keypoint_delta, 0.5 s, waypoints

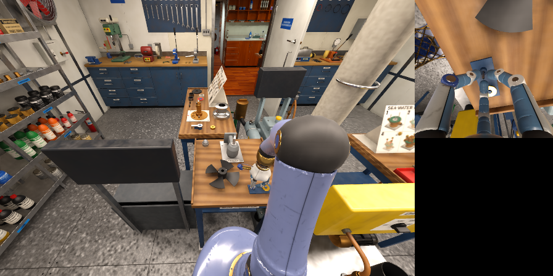R 236 639 383, 0 100 -1, 69 0 73, 14, tips 0 -15 147, 13 8 147, -13 8 147. Base. Camera 683, 0 66 76, 100 0 0

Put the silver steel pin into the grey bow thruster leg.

R500500500508500509491500491t500507500i494496500m506496500 B500500500
